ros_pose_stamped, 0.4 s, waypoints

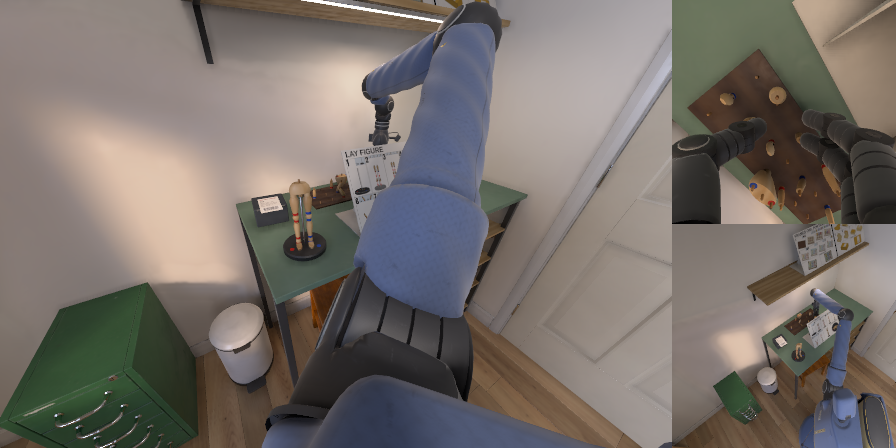R 218 -1117 116, 2 0 -100, -15 99 -1, 40, tips 0 -32 176, 15 30 178, -15 31 178. Base. Head -72 32. Camera 79 -95 459, 26 -80 -54, -95 -31 0
pose: {position: {x: 0.2177, y: -1.1170, z: 0.1160}, orientation: {x: -0.077, y: 0.997, z: -0.002, w: 0.011}}
gripper: {position: 0.0399}
thumb: {thumb_x: 0.0000, thumb_y: -0.0319, thumb_z: 0.1764}
index: {index_x: 0.0152, index_y: 0.0302, index_z: 0.1777}
middle: {middle_x: -0.0152, middle_y: 0.0309, middle_z: 0.1784}
base: {forward: 0.0000, left: 0.0000, turn_left: 0.000}
head: {pan: -1.253, tilt: 0.558}

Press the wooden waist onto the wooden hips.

pose: {position: {x: 0.1969, y: -1.1374, z: 0.1012}, orientation: {x: -0.068, y: 0.998, z: -0.001, w: 0.003}}
gripper: {position: 0.0403}
thumb: {thumb_x: 0.0000, thumb_y: -0.0318, thumb_z: 0.1763}
index: {index_x: 0.0152, index_y: 0.0302, index_z: 0.1776}
middle: {middle_x: -0.0152, middle_y: 0.0315, middle_z: 0.1783}
